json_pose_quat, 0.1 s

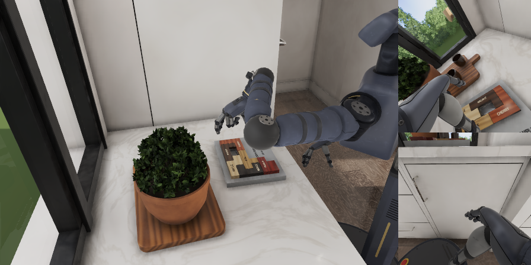R 236 -74 711, -33 49 -81, 83 56 -1, 96, tips 15 -12 123, 21 106 124, 4 106 125, -13 107 122, -28 104 102. L 445 326 1043, 0 0 -100, -63 -77 0, 96, tips 15 12 123, 23 -102 126, 7 -106 126, -10 -40 66, -22 -39 59. Base. Camera -142 1123 1649, 59 -61 -53, -74 -66 -6
{"right": {"position": [0.236, -0.074, 0.711], "rotation": [0.275, -0.448, -0.839, -0.143], "gripper": 0.096, "thumb": [0.015, -0.012, 0.123], "index": [0.021, 0.106, 0.124], "middle": [0.004, 0.106, 0.125], "ring": [-0.013, 0.107, 0.122], "little": [-0.028, 0.104, 0.102]}, "left": {"position": [0.445, 0.326, 1.043], "rotation": [0.001, 0.941, -0.337, 0.000], "gripper": 0.096, "thumb": [0.015, 0.012, 0.123], "index": [0.023, -0.102, 0.126], "middle": [0.007, -0.106, 0.126], "ring": [-0.010, -0.040, 0.066], "little": [-0.022, -0.039, 0.059]}, "base": [0.000, 0.000, 0.000]}

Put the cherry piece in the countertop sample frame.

{"done": true}
